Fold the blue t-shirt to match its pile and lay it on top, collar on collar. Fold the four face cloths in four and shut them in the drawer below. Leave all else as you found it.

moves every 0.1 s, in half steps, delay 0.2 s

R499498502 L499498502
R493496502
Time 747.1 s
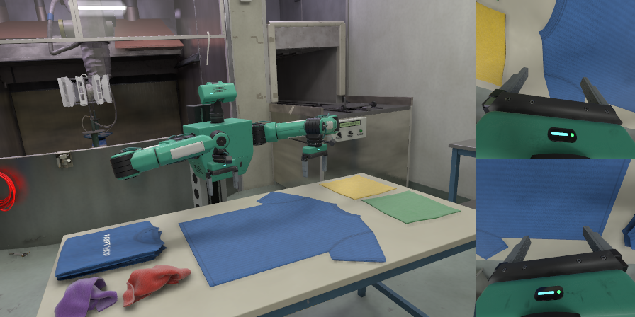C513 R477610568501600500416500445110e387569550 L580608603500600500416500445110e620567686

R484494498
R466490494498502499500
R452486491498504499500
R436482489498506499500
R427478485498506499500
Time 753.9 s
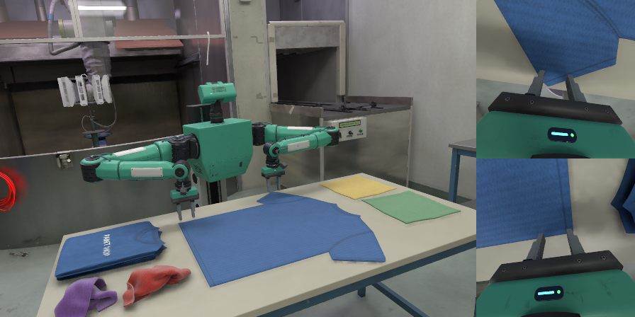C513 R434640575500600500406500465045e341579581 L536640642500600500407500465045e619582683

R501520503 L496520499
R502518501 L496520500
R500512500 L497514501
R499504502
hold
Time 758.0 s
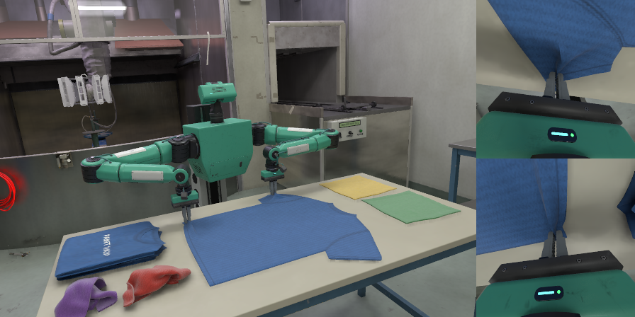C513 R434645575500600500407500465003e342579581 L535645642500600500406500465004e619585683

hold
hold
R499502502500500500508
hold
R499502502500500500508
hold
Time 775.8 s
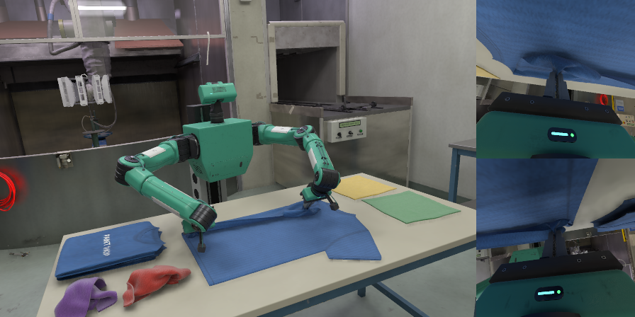C513 R447637540471556578406500465006e390575548 L563633571477574563406500465012e576571627

hold
hold
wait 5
R503496499496500499500 L502498501498500499500
R505492493493500497500 L504494495494500498500
R508488486487500495500 L506490489491500496500
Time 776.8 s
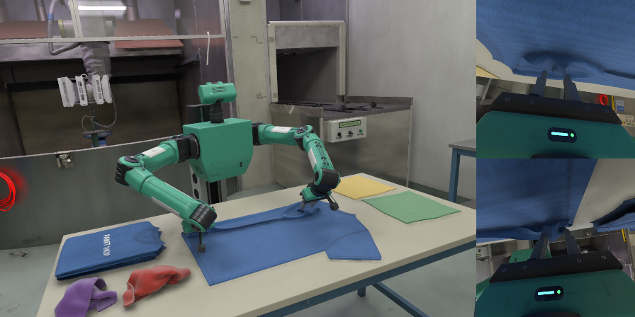C513 R447637540471556578406500465035e390575549 L563633570477574563406500465035e576571627

R508486478483500494500 L508488486487500495500
R511482472479500492500 L509484482485500494500
R513478471476500491500 L510482480483500494500
R512476475474500490500 L509480482481500493500
R510472478474500490500 L508478486481500493500e505472508
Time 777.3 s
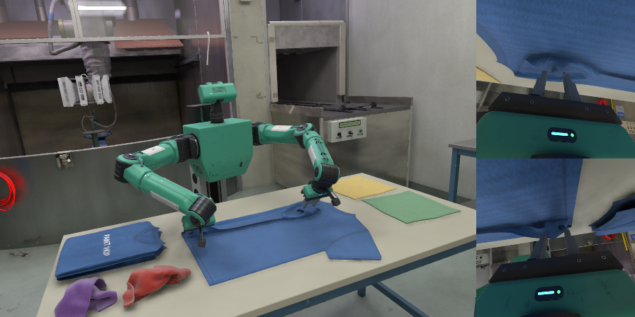C513 R449633534474568568407500464035e389571549 L564631566480581554406500465035e576567628

R510470480474500490500 L505476487481500495500e505468508
R508470479474500490500 L506474485481500495500
R508468479476500491500 L507472488481500493500
R510466480476500491500e489478507 L506472489481500493500
R508464484474500490500e486478508 L506470489479500492500
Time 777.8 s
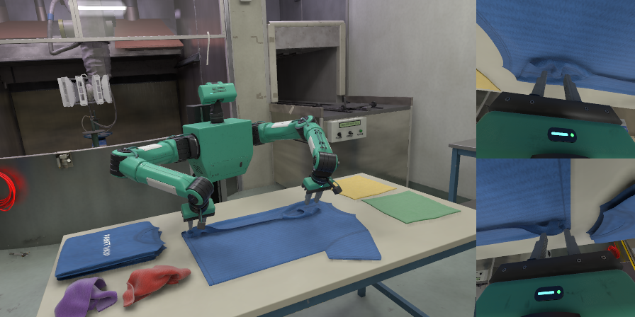C513 R451626527481585550407500464035e383566551 L566625561485591539406500465035e579557632

R507464488474500490500e484482509 L505468491481500493500
R505466491478500492500e484486509 L502470494483500494500
R505470493481502493500 L501474496486500497500
R502478494487502495500 L503480499490500498500
R503484499491500496500 L503488499493500497500
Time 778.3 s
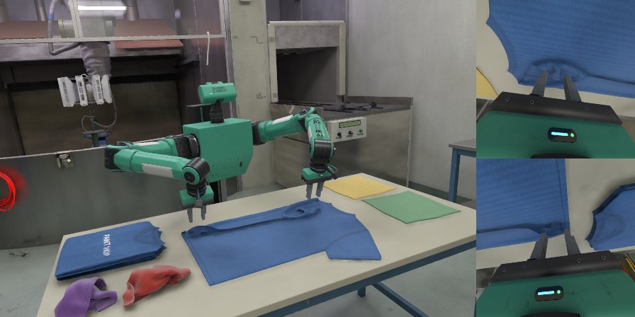C513 R453617523489595530407500464035e378561554 L567617558492597524406500465035e583549637

R502490501 L502492501
hold
hold
hold
R498502512 L496504511498498499511
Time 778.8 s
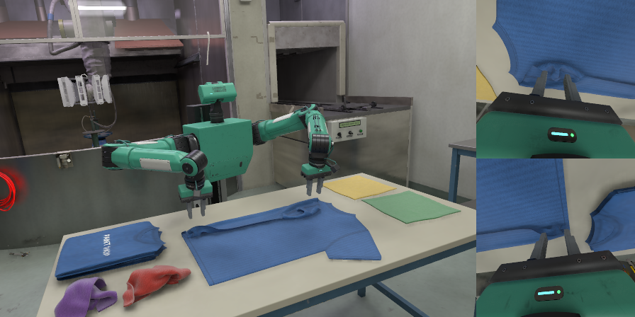C513 R453615522491597524406500465035e377560555 L568615557493598519406500465035e584547638

R494508521498500499500 L490508520
R489516534494500498500 L482514530498500499500
R485524546494500498500 L477522538496502499500
R481532555494500498500 L473530548494500498500e522490526
R481536561493500497500 L471536555493500497500
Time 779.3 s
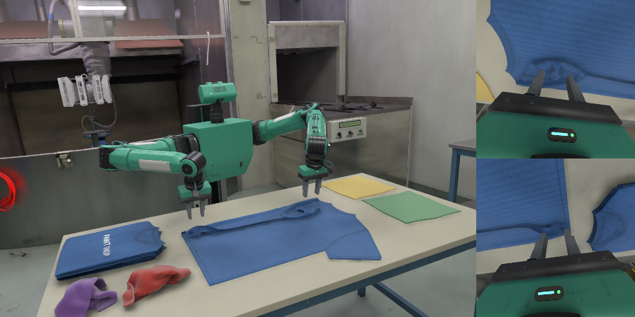C513 R451619528492597522406500465035e371563557 L564619563494598518406500465046e588546642

R480540565491500496500 L470540557492500499500
R480540565491500496500e461516524 L472542556492500499500
R480540563491500496500e463512524 L477544555494500498500
R481540561489500496500 L478546552494500498500
R486544544491500496500 L487548534494500498500
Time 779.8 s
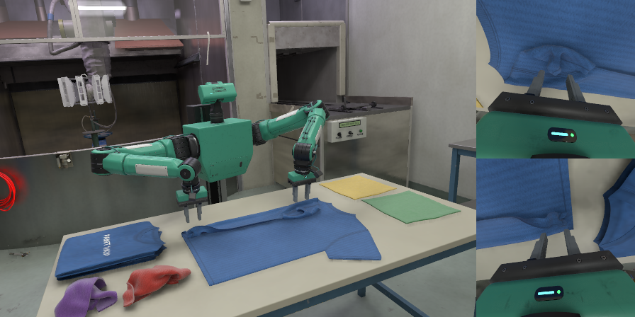C513 R446630545495599513406500465035e359567564 L557630577496599511406500465046e595544651

R493546525494500498500 L496548516e502518494
R498538512 L500540504e499518491
R500526504 L500526500e499516491
R501512498 L501512496e498510493
R503502493 L505502491
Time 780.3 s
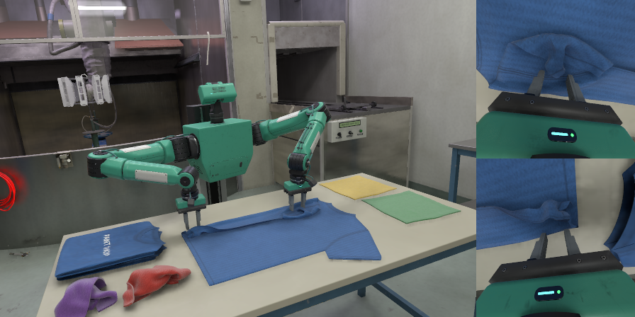C513 R444641551497600509406500465035e356571567 L555641581497600509406500465046e596547651

R507498488 L509498482
R510498480 L510498474
R512498473 L513500464
R514500469 L517500460
R512500468 L518500458
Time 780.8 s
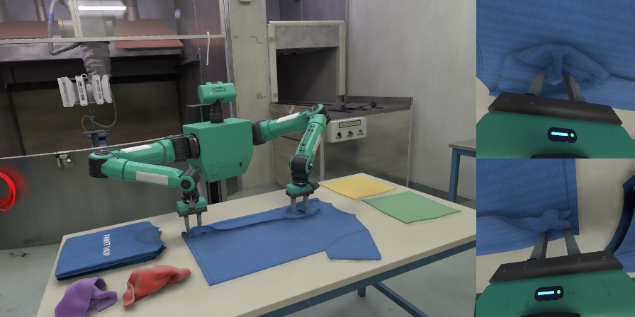C513 R446642546497600509406500465035e358571565 L557642574497600509406500465046e595550647

R512500468 L516500457e480520473
R514498469 L517498455e478516474
R515498467 L516500457e476520472
R515498467 L518500458e478522474
R513498466 L519500456e475526471
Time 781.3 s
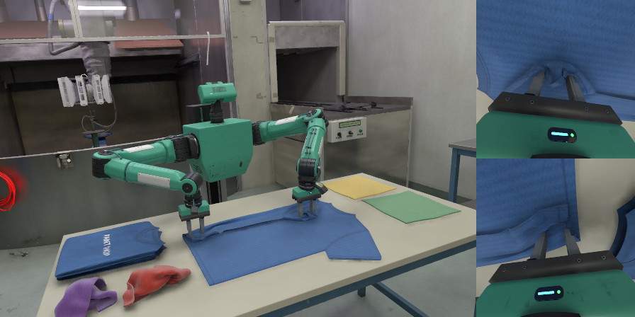C513 R449642537497600509406500465035e364570561 L562642562497600509406500465046e590555641

R513498466498500499500 L516498457e473528470
R512498468 L516498457e470526472
R514496469 L516498457e468526473
R514494469 L516498457e463530469
R513486471498500499500 L519498456498500499500e459532467
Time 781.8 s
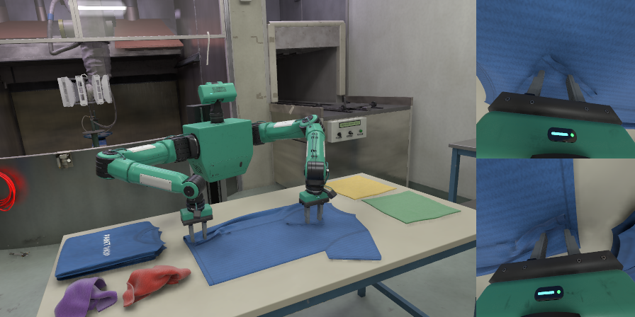C513 R453642527497600508406500465035e369569558 L566642550497600509406500465046e583561633

R512478475496500499500 L518494458
R508470479e515486493 L515482467496500499500
R506466485e513486494 L510468474
R506462489496500499500e510484497 L509456482496500499500
R505464491e507486498 L505454487496500499500
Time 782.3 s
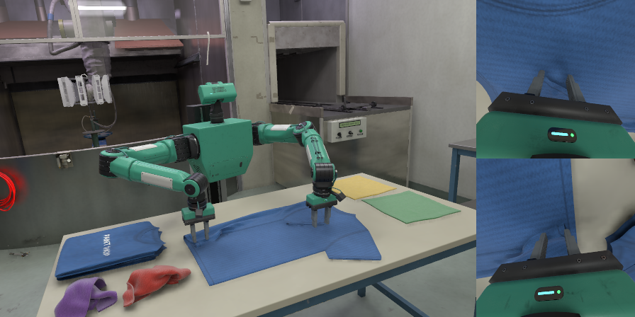C513 R455636520498600507406500465035e373567556 L571639539497600507406500465046e574566627

R505466493e508494497 L505456491496500499500
R504470495e508494497 L504462495
R501480498497500501500 L502474501
R500484500 L499482502
hold
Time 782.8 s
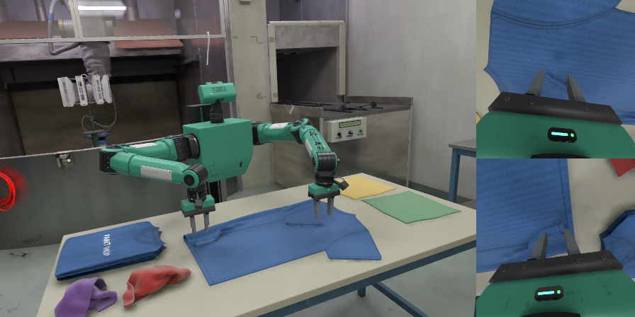C513 R456629518498600505406500465035e373564556 L572629536498600505406500465046e572562626

hold
L500498504
R501498503
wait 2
R501492503 L500492504
R501480503e505484498 L500480504e495488496
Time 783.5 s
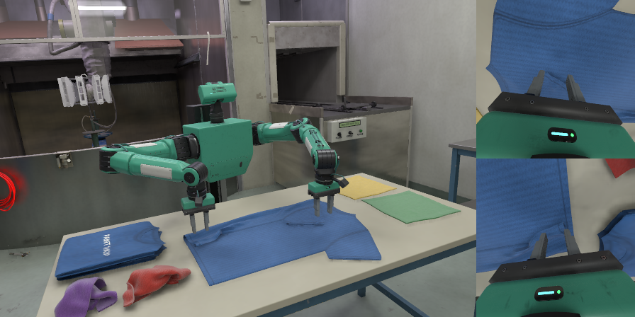C513 R456628518498600505406500465035e373564556 L572628536498600505406500465046e572562626

R499464502e505466498 L500464504e493472495
R499456504e505458498 L500458504e493466495
R500464504e505466498 L499464504e491474495
R501478503e506480496 L501478503e489488494
L501494503
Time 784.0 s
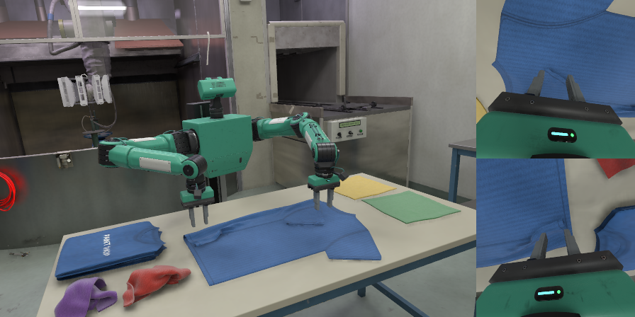C513 R456620518498600505406500465035e373556556 L572620536498600505406500465046e572553626

hold
hold
hold
hold
R503498503 L502498507
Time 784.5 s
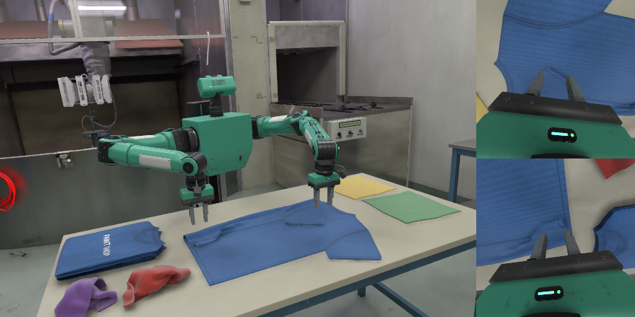C513 R456619518498600505406500465035e373555556 L572619536498600505406500465046e571553626

R505498504 L505498510498498499500 B501500498
R508498507500498500500 L508496514 B503500496
R512498509500496500500 L510496519500498500500 B504500494
R515498510500496500500 L512498524500496500500 B505500492
R518496513500496500500 L517500530500496500500 B506500490
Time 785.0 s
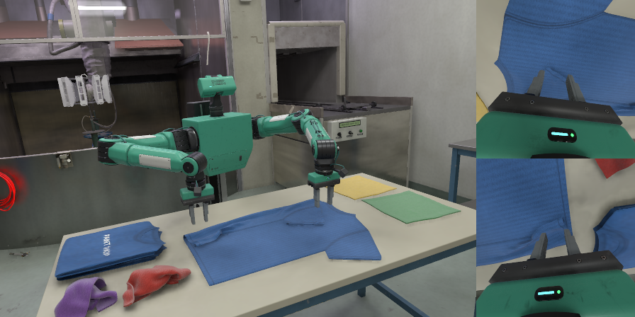C513 R457619518498600505407500464035e373555556 L572619536498600505406500465046e575551626

R522496515500496500500 L521498536500496500500 B507499488
R526498516500494500500 L521498540500494500500 B507499486
R528498517500494500500 L522496543500494500500 B508500484
R531498520500494500500 L525498546500494500500e537486531 B510500483
R535496520500492500500 L530498550501492503500e537482533 B511499482
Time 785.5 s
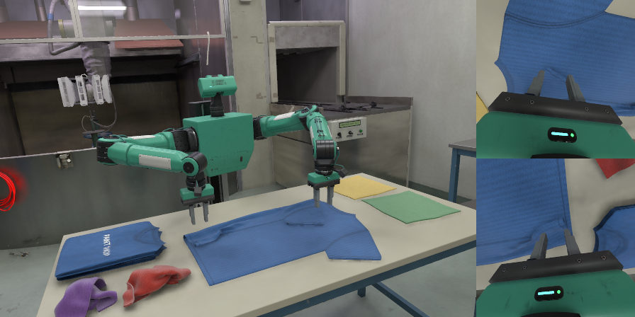C513 R456619518498600505407500465035e373555555 L571619536499600505406501465046e584547625

R537498520500492500500 L531498553501492503500 B511499481
R536498522500492500500 L532498557500492500500 B512500479
R538498525500492500500 L533496560500490500500 B513500478
R542498524500490500500e534492485 L536498563500490500500 B513499477
R544498525500490500500e534490485 L536498563500490500500 B513499477
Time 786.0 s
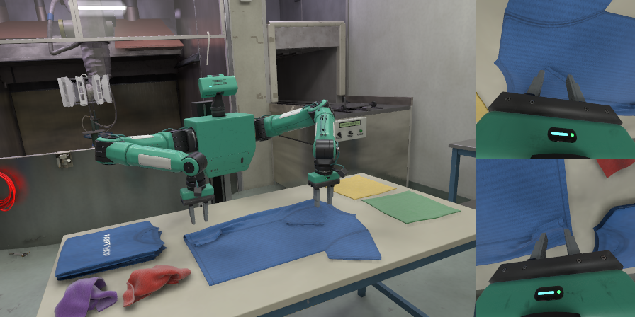C513 R456619518498600505406500465035e372554553 L572619537498600504407500465046e595541622

R542496524498490499500 L536496563500490500500 B514499476
R542498524500492500500 L537498565502492501500 B514499476
R544498525501490498500 L535500565502492501500e537488548 B514499476
R544498525501490498500 L536498563500490500500e535486548 B514500476
R541496526500490500500 L536496563500490500500e537488550 B514500476
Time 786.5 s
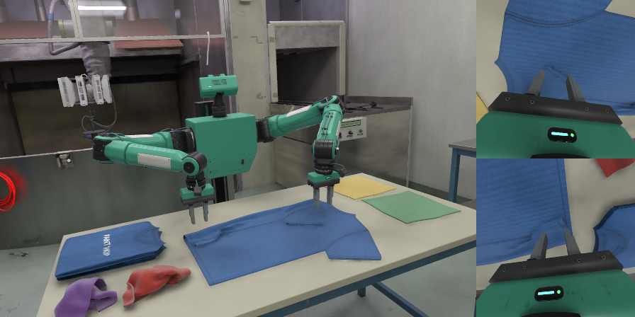C513 R456619518498600505407500464035e371552551 L572619537498600505406500465046e605537618

R541498526500490500500 L538498564502490501500 B513499477
R542498524500492500500 L535498560502490501500 B513499477
R538498523500492500500 L531496559500492500500 B513499478
R536498522500492500500 L530498556500492500500 B512500479
R537498520500492500500e531494486 L531498553500492500500 B512500480
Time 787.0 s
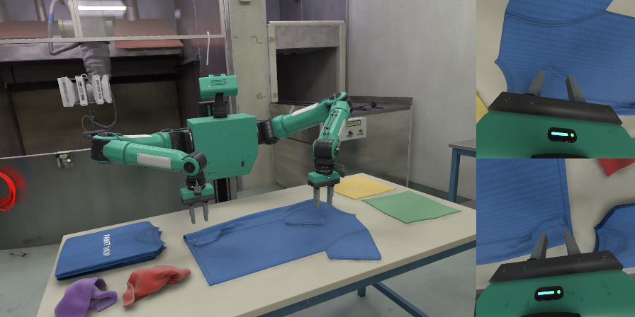C513 R456619519498600505406500465035e370551548 L572619537498600505406500465046e613534613

R533498519498492499500e528494487 L528498551500492500500 B511499481
R532498518498492499500e526496488 L525498546501494498500 B510499482
R525498518501494498500 L522498543503494499500 B509500484
R524498516501496498500 L519498539502494501500 B508500486
R523498513500496500500 L521498534500494500500e515498527 B507499487
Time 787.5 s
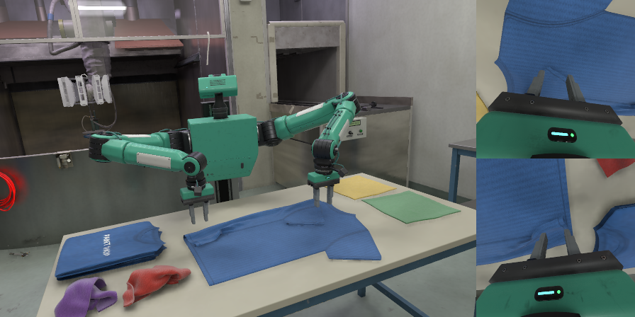C513 R456619519498600505407500464035e370550547 L571619537498600505406500465046e618535610

R519498512500496500500 L517498530 B507500489
R513498511500496500500 L510496523500498500500 B506500491
R512500509500496500500 L510498519500498500500 B504500493
R508498507 L507498515500498500500 B503500495
L503498510500498500500
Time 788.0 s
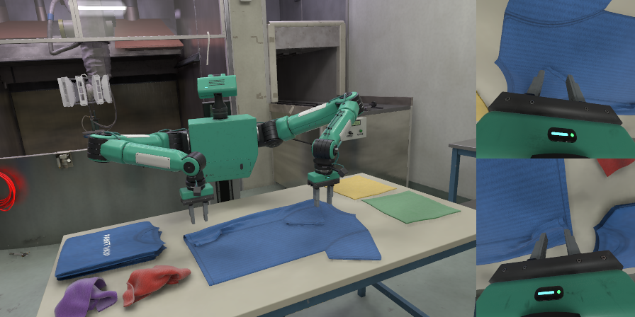C513 R456619518498600505406500465035e369550546 L572619537498600505406500465046e621535608

R501498503 L500498504
hold
R499498502
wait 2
R501498496500504500500 L500500496500498500492
R502498490500510500500 L502500490500494500500e500514489
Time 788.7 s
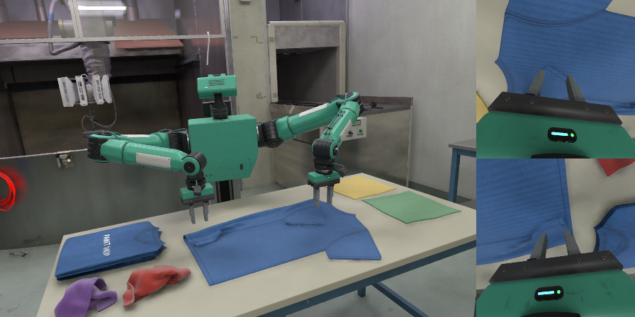C513 R456619519498600505406500465035e369550545 L572619537498600505406500465046e621535608

R505500481498516499500 L504502484501490498500e501524485
R509500471497522501500 L507506477501486498497e501530481
R511500466497528501500 L508508469499482497500e497530475
R511500459498534499500 L509508465501478498500e490520470
R512500457498536499500 L508508462501478498500
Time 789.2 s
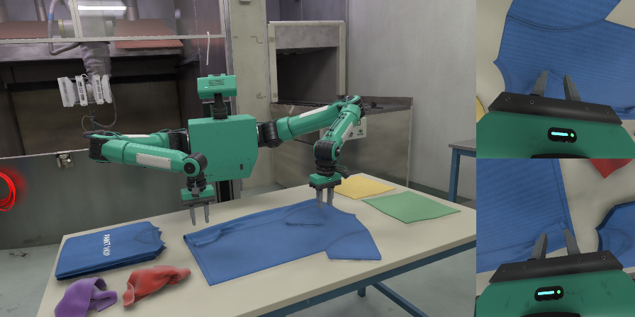C513 R458619513499600504402499478035e373550544 L573620532498600505410501457035e621541605

R512500457497534501500 L509508460499478497500
R511500459497534501500 L508508462500478496500
R513500460497534501500 L510506463501478496500
R513500460498534499500 L508508462501478498500
R511500459498534499500 L509508460499478497500
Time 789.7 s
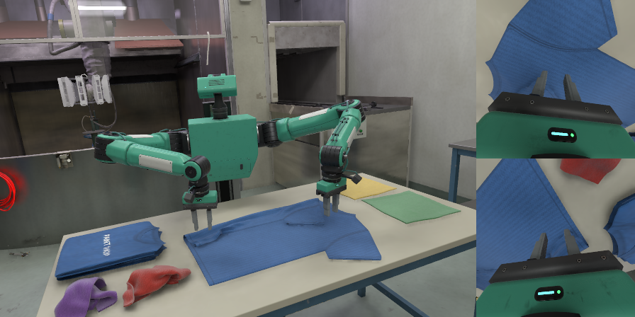C513 R461619502499600503401499511035e380550541 L576623522500600506421503439035e617542597

R511500459496536500500 L510508461499478497500
R512500462496534500500 L508506462499478497500e474504467
R512500462497534501500 L510506463501478498500e472504466
R510502461497534501500 L508508462501478498500
R510502461497534501500 L510510463500478496500
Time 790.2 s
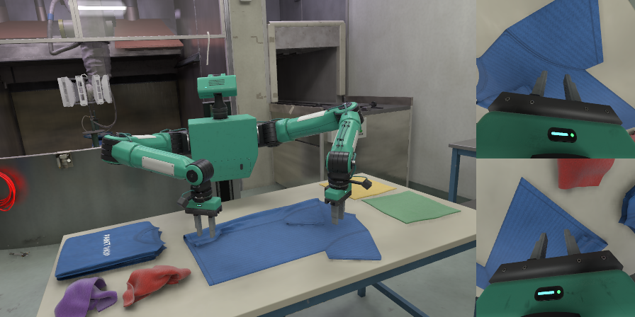C513 R465620490500600501409499542035e387551538 L578626511500600506436505424035e611544589

R510504461498534499500e538502491 L510508461500478496500
R512506464500534500500e545508487 L509506460499478497500
R510508463501534503500e550514487 L508508462501478498500
R511516466503534503500 L508508462501478498500
R512520464503534503500 L510508463499478497500
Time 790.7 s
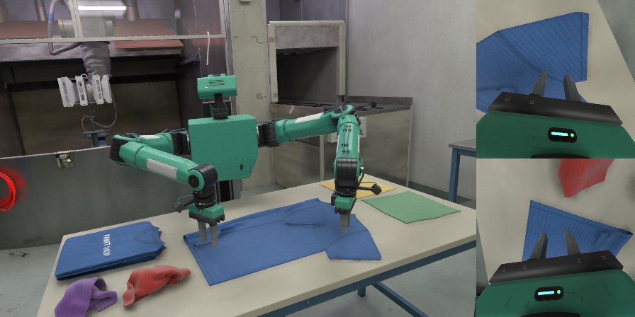C513 R469622479500600501428499569035e397553536 L581628499501600507453507412035e605547581

R511526466505534504500 L510506463500478496500
R510530467505534504500 L507508464501480496500
R509528471503530503500 L506506466501482498500
R507524475501524503500 L506504472499484497500
R504514482501518503500 L504502482499488497500
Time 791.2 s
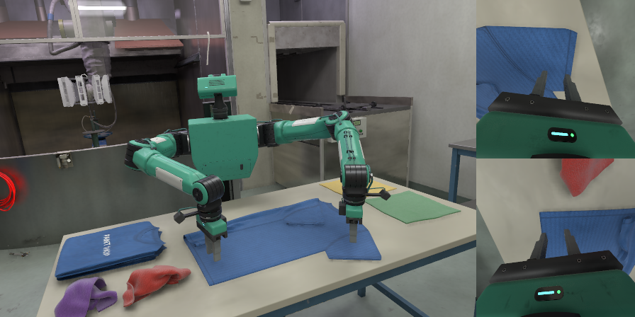C513 R472629469497600507453493588035e411560534 L584631489501600509472509404035e596553573

R503508493499512502500 L502502490498492499500e477510481
R499502497 L500498496498496499500
R497500501500502500500 L498496499
hold
hold
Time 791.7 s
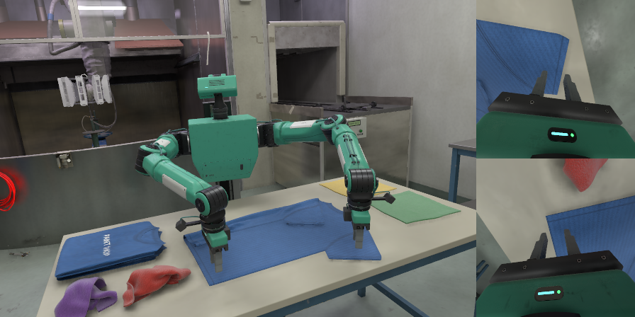C513 R473632466497600508465492593035e416562533 L585632485502600508480508402035e593553570

R499498502
hold
L497496503
L495496502
hold
hold
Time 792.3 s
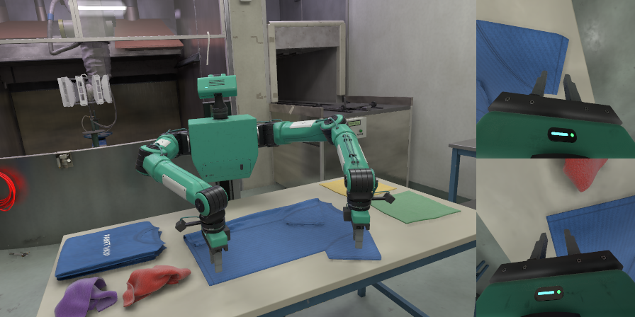C513 R473632465497600508465491593035e416562533 L585632485502600508480508402035e593553570

hold
R497506501 L499504502
R496516500 L499514502
R493530502 L500528500500498500500
R491538501 L500538500
R490542498 L499542502500498500500
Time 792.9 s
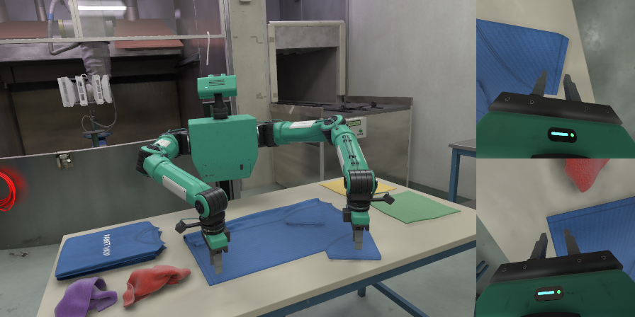C513 R473635465497600508465491593035e417565533 L585634484502600508480508402035e593556570

R492542499 L499540502500496500500
R493532502 L501532503
R495520502 L499520502
R495514502 L499510502
hold
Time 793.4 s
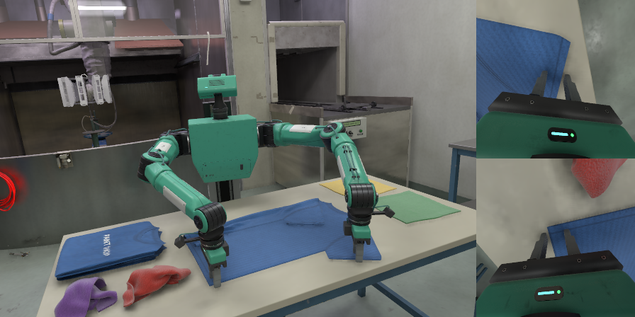C513 R471644465497600508465492593036e417570533 L585644484501600508483508402035e592561568

hold
R495508502502500501497 L499506502503500499497
R495504502 L499504502
L499502502502500501497
R497502503502500501497
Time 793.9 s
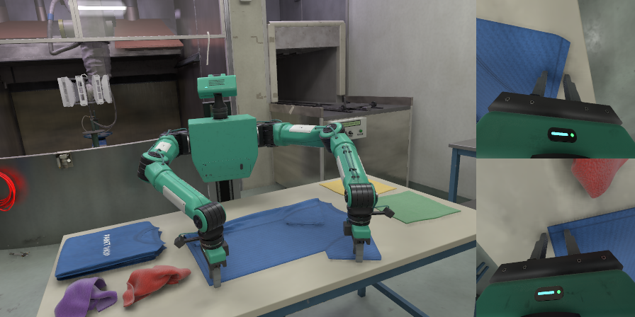C513 R471644464498600507465493593032e417570533 L585644484502600508483508402031e591562568

L500502504501500498497
R497502503502500501497 L500502504501500498500
L499502504500500500497
R497502503500500500497
L499502502500500500497
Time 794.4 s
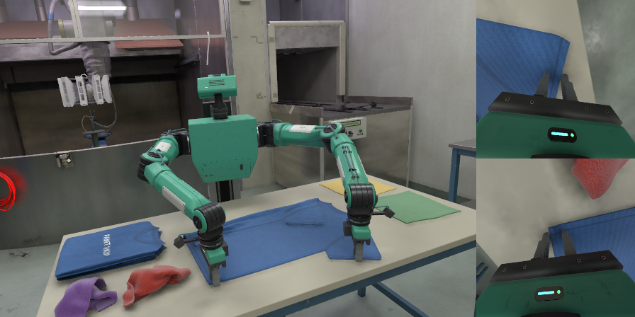C513 R471644464497600508465492593026e417570533 L585644484502600508483508402022e592561568

R499502504502500501497
L499502502502500501497
R499502504500500500497
L499502502500500500497
R499502502500500500497
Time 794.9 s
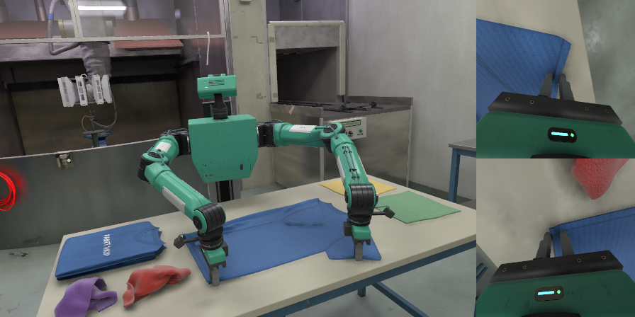C513 R471644464497600508465491593017e417570533 L585644484501600509483509402015e591562568

L499500504500500500497
R499502502500500500497
L499502502500500500497
R499502504500500500497
R499502502500500500496 L499502502500500500497
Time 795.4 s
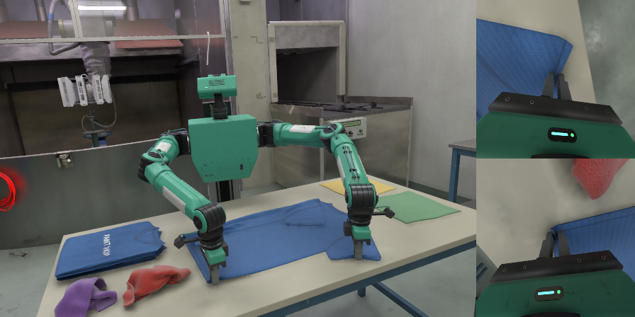C513 R471644464497600508465491593012e417570533 L585644484501600509483509402004e591562568

R499502502500500500497
hold
hold
hold
R499498504498500499497 L499494504498500499500
R499494504496500499500 L498484506496500499500
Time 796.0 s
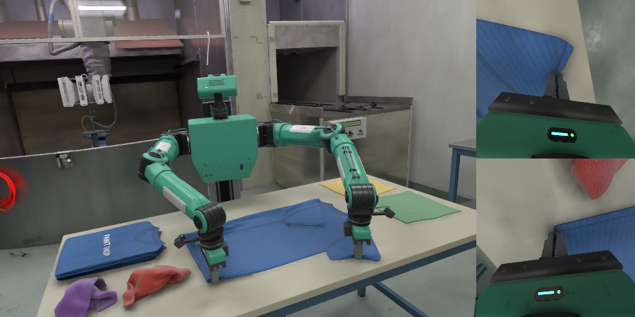C513 R471644465497600508465491593005e417570533 L585644484501600509483509402003e591562568

R498488506493500497500 L496468509494500498500
R496482509491500496500 L495454513493500497500
R494476511489500496500 L494444517491500496500
R494474511489500494500 L492440521491500496500
R493476512488502493500 L491440524489500496500
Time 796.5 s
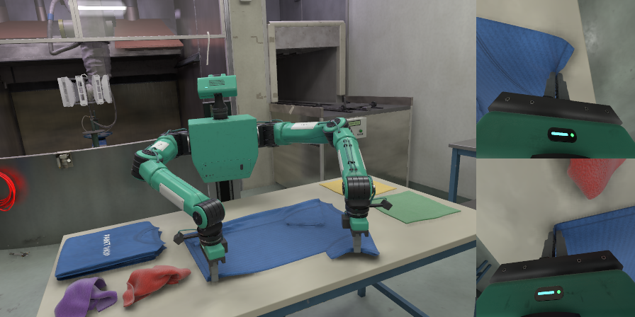C513 R470641466499600502464498593004e410565533 L585636486504600503483504402003e597554573

R495478513487500495500 L488442527489500496500
R495480513487500495500 L486444531489500496500
R495480513487500495500e475478503 L487446536489500496500
R494482515489500496500 L485448539489500496500
R494482515489500496500 L484450541489500496500
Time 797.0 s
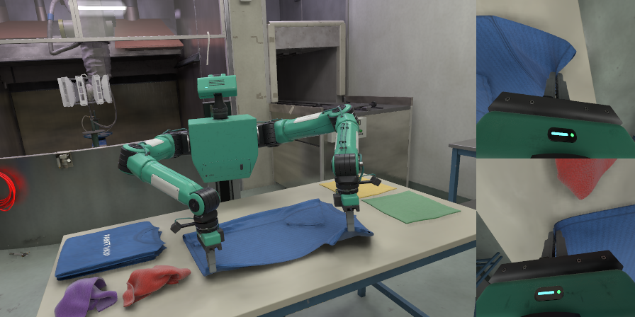C513 R469636469503599490465511593004e399559535 L582621494508599493483494402003e606543584

R492484514487500495500 L484456543489500496500
R494484517488500493500 L483460545489500496500
R494486515489500494500 L484464543491500496500
R495488513491500496500 L486472537493500497500
R496492509493500497500 L489482528
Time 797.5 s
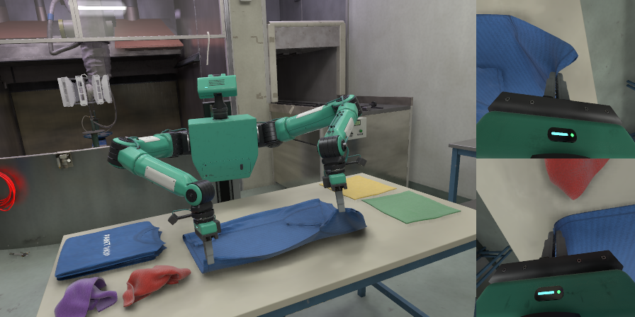C513 R468632472508598479466522591004e390554537 L578610505512598482482484403003e613535596

R498494506 L493488519498500499500
R497498503498500499500 L494492511498500499500
hold
hold
hold
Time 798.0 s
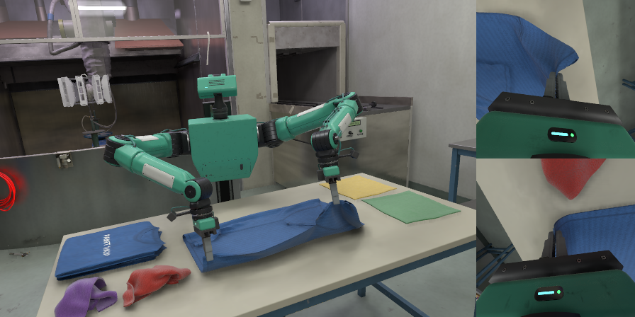C513 R467631473509597476466526590004e388553538 L576607509513597480482482403003e615534599

hold
L499498502
R497498503
hold
R497498501
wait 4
B499500500
